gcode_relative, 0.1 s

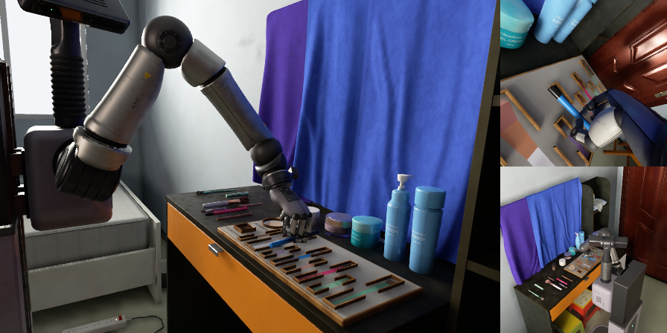R 431 -338 788, -1 1 -100, 7 -100 -1, 1, tips 15 28 90, 16 46 92, 5 38 54, -9 35 49. Base. Camera 6 -849 1061, 51 84 -18, 86 -51 3

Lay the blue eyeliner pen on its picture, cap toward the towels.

G91 G1 X-0.2 Y-1.8 Z-2.7 A0.2 B-0.3 C-1.0 S0.0
